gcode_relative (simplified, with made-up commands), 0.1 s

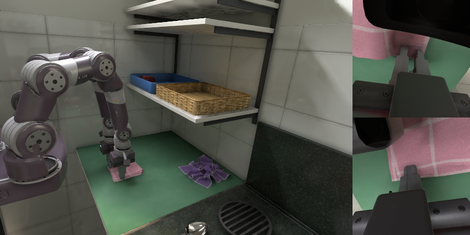R 354 -54 857, -1 12 -99, 100 3 0, 0. L 345 56 855, -1 -2 -100, -100 -2 1, 14. Base. Camera 100 -836 1415, 53 79 -33, 84 -54 6

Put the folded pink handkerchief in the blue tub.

T1 G91 G1 X2.9 Y-0.9 Z7.4
